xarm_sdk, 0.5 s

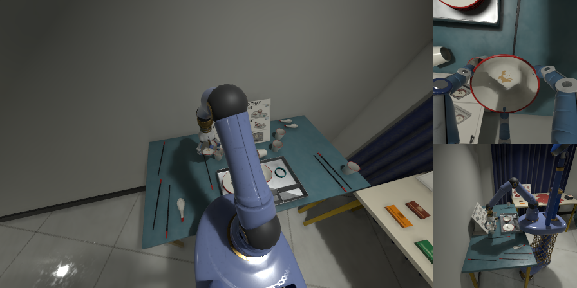R 532 65 925, 0 -1 -100, 42 91 -1, 103, tips 0 -63 147, 51 28 146, -50 28 147. Base. Camera 14 134 1600, 61 -14 -78, -23 -97 0
arm.set_servo_cartesian([531.5, 65.2, 924.5, -179.4, 0.6, 155.0])
arm.set_gripper_position(616)
arm.move_thumb(0.0, -62.7, 147.4)
arm.move_index(51.4, 28.2, 146.5)
arm.move_middle(-49.9, 27.7, 146.5)
base.move(0.0, 0.0, 0.0)

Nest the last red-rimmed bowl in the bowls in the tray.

arm.set_servo_cartesian([448.8, -51.0, 942.4, -178.2, 0.1, 155.5])
arm.set_gripper_position(526)
arm.move_thumb(0.0, -54.4, 148.1)
arm.move_index(36.7, 21.6, 146.5)
arm.move_middle(-35.1, 20.5, 146.4)
base.move(0.0, 0.1, 0.0)
